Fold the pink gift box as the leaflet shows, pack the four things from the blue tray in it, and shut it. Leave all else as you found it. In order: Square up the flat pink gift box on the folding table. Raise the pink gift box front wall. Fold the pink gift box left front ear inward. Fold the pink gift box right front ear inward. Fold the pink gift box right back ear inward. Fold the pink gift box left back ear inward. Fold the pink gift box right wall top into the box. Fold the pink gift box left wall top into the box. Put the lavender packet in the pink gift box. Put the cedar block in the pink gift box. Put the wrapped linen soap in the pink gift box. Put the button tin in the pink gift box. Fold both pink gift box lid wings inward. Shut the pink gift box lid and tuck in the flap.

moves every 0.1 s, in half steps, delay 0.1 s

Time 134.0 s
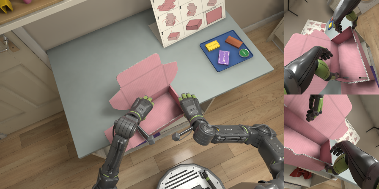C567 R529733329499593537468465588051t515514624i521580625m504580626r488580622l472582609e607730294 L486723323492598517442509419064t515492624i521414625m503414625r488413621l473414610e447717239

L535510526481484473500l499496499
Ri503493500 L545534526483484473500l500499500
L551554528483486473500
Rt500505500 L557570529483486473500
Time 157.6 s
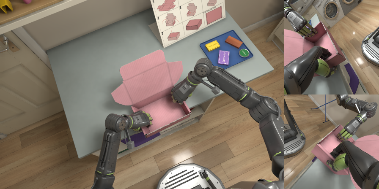C567 R527739338498600500421499439002t517532624i521551626m503548623r488545621l473549609e605707315 L480748309493600497410492457030t516470623i521424625m504424625r487418622l473417609e445718234

Lr500501500
Lr500501500
Lr500501500
Lr500501500
Lr500501500
Lr500501500
Lr500501500
Lr500501500
Lr500501500
Lr500501500
Lr500501500
Lr500501500
Lr500501500
Lr500501500
Lr500501500
Lr500501500
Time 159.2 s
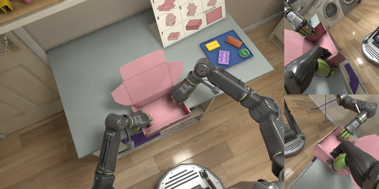C567 R527739338498600500421499439002t517532624i521551626m503548623r488545621l473549609e605707315 L480748309493600497410492457029t516469623i521425625m504424625r488423622l473417609e445718234

Lr500501500
Lt500499500r500501500
Lr500501500
Lr500501500
Lr500501500
Lr500501500
Lr500501500
Lr500501500
Lr500501500
hold
Lr500501500
hold
hold
Lr500501500
hold
Lr500502500
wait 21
L492506496502498496500
L490506496505498488500
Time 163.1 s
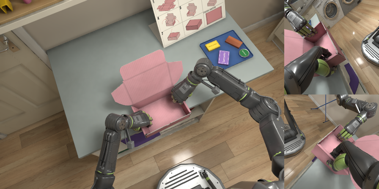C567 R527739338498600500421499439002t517532624i521551626m503548623r488545621l473549609e605707315 L480748309494600498410494457029t516469623i521425625m504425625r488425622l473417609e445718233

L488504495507500482500m500504499
L488502495509500480500t500498499i500505499r500502499l500501500
L490500496509500482500t500497499i500506499m500505499
L492498496509500484500t500495499i500508499m500507499
